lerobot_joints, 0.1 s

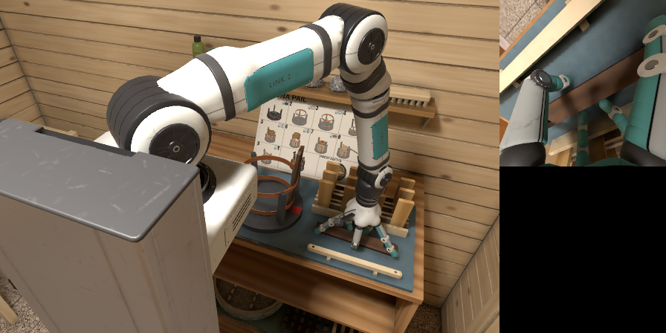R joints 36 73 86 0 21 -35, 490 -307 28, 0 0 -100, 100 -1 0, 60, tips 0 -38 147, 113 -36 129, 22 31 146, -22 30 146, -110 -35 132. Torso joints 875. Base. Camera -260 -273 819, 73 31 -61, 38 -92 -1
{"j1.pos": 35.6, "j2.pos": 73.5, "j3.pos": 86.1, "j4.pos": 0.2, "j5.pos": 20.7, "j6.pos": -35.3, "grip.pos": 38, "thumb_x.pos": 0.0, "thumb_y.pos": -37.9, "thumb_z.pos": 146.5, "index_x.pos": 112.5, "index_y.pos": -36.4, "index_z.pos": 129.0, "middle_x.pos": 22.3, "middle_y.pos": 30.5, "middle_z.pos": 146.3, "ring_x.pos": -22.3, "ring_y.pos": 30.4, "ring_z.pos": 146.3, "little_x.pos": -110.2, "little_y.pos": -35.3, "little_z.pos": 131.8, "t1.pos": 874.9, "forward.pos": 0.0, "left.pos": 0.0, "turn_left.pos": 0.0}

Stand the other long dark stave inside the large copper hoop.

{"j1.pos": 35.6, "j2.pos": 73.4, "j3.pos": 86.1, "j4.pos": 0.2, "j5.pos": 20.6, "j6.pos": -35.4, "grip.pos": 38, "thumb_x.pos": 0.0, "thumb_y.pos": -38.3, "thumb_z.pos": 146.5, "index_x.pos": 112.2, "index_y.pos": -36.3, "index_z.pos": 129.8, "middle_x.pos": 22.0, "middle_y.pos": 30.3, "middle_z.pos": 146.2, "ring_x.pos": -22.0, "ring_y.pos": 30.2, "ring_z.pos": 146.2, "little_x.pos": -114.0, "little_y.pos": -37.3, "little_z.pos": 127.9, "t1.pos": 874.9, "forward.pos": -0.1, "left.pos": -0.1, "turn_left.pos": 0.0}
